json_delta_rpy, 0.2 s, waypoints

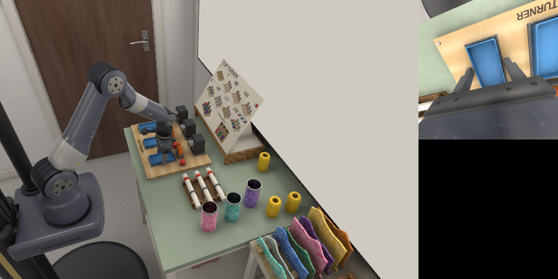R 458 195 36, -14 0 -99, 0 100 0, 72. Base. Camera 260 -776 977, 31 70 -65, 93 -37 5

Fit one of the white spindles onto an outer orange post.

{"arm": {"position": {"x": 0.0, "y": -0.4, "z": 1.7}, "rotation": {"roll": 0.1, "pitch": -0.1, "yaw": 0.0}, "grip": 0.68}}
